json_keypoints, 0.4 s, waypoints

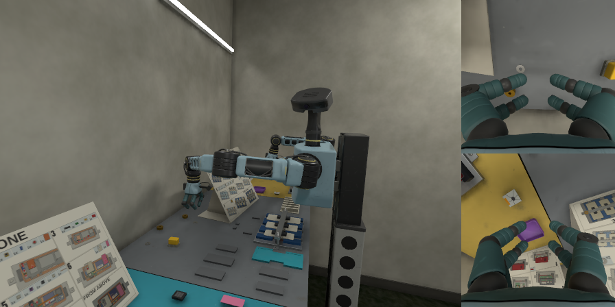R 314 -479 160, 16 -7 -98, 43 90 0, 34, tips 19 -25 131, 19 25 131, -19 25 131, -19 -25 131. L 562 120 86, 0 1 -100, -6 100 1, 28, tips 19 22 109, 19 -22 109, -19 -22 109, -19 22 109. Base. Camera 44 1127 521, 32 -94 -15, -95 -32 2
{"right": {"points": [295.1, -470.0, 278.1, 302.2, -503.0, 159.9, 325.3, -454.7, 159.9], "thumb": [18.6, -25.0, 130.7], "index": [18.6, 24.7, 131.0], "middle": [-18.6, 24.9, 131.2], "ring": [-18.6, -25.2, 130.7]}, "left": {"points": [561.6, 119.1, 206.3, 560.0, 144.2, 86.5, 563.1, 96.2, 86.1], "thumb": [18.6, 22.2, 108.7], "index": [18.6, -22.1, 109.2], "middle": [-18.6, -22.2, 109.2], "ring": [-18.6, 22.2, 109.4]}, "base": [0.0, 0.0, 0.000]}

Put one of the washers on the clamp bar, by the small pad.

{"right": {"points": [294.9, -470.1, 278.0, 302.2, -503.2, 159.7, 325.4, -454.6, 159.8], "thumb": [18.6, -24.7, 130.6], "index": [18.6, 24.4, 130.7], "middle": [-18.6, 25.2, 131.2], "ring": [-18.6, -25.5, 130.8]}, "left": {"points": [592.4, 74.3, 197.4, 591.9, 98.8, 77.5, 592.5, 50.5, 77.4], "thumb": [18.6, 22.5, 108.8], "index": [18.6, -22.0, 108.8], "middle": [-18.6, -22.5, 109.4], "ring": [-18.6, 22.5, 109.2]}, "base": [0.1, 0.0, 0.000]}
